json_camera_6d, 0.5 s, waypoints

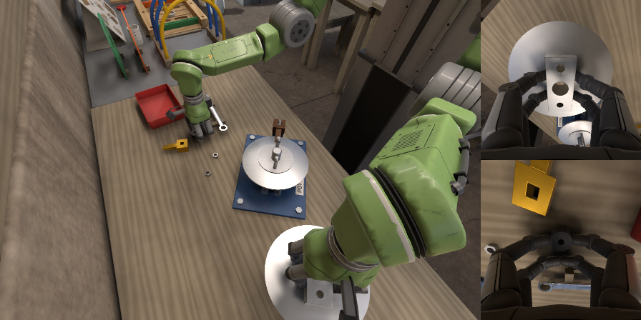R -137 -91 830, 0 60 80, -51 -69 51, 23, tips 18 -19 131, 18 21 130, -18 5 130, -18 -7 130. L 132 191 407, 0 59 81, -99 -13 10, 35, tips 19 25 146, 18 -26 146, -18 -26 146, -18 25 146. Base. Camera 1416, 0 -60 -80
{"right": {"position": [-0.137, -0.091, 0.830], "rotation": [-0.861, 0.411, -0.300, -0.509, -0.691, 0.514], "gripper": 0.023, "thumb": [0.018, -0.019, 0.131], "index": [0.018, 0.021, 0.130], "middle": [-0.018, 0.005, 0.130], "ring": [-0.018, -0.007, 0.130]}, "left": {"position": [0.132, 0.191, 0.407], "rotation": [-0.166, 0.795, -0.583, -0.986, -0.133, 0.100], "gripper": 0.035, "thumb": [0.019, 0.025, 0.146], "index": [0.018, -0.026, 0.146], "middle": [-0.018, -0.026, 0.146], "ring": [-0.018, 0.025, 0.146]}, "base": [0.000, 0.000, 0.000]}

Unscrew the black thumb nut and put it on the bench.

{"right": {"position": [-0.137, -0.088, 0.833], "rotation": [-0.860, 0.409, -0.305, -0.510, -0.691, 0.513], "gripper": 0.030, "thumb": [0.018, -0.022, 0.131], "index": [0.018, 0.024, 0.131], "middle": [-0.018, 0.008, 0.131], "ring": [-0.018, -0.009, 0.131]}, "left": {"position": [0.132, 0.190, 0.405], "rotation": [-0.166, 0.795, -0.583, -0.986, -0.133, 0.100], "gripper": 0.020, "thumb": [0.019, -0.013, 0.127], "index": [0.018, 0.026, 0.112], "middle": [-0.018, 0.027, 0.111], "ring": [-0.018, -0.026, 0.112]}, "base": [0.000, 0.000, 0.000]}
